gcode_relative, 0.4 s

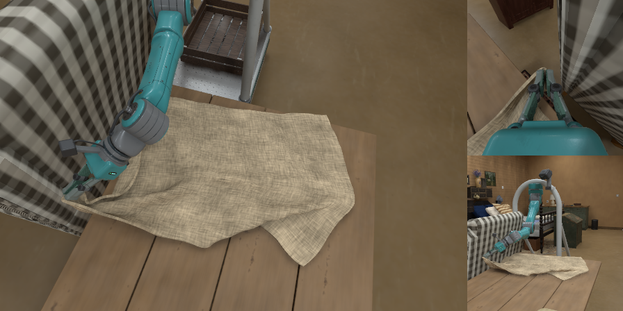R 1205 46 905, 67 -58 -47, -65 -76 0, 4. Camera 1294 415 1463, -44 -9 -89, -27 96 4

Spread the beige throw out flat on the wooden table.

G91 G1 X-3.4 Y-9.6 Z-41.9 A-0.8 B-1.3 C-1.1 S5.5
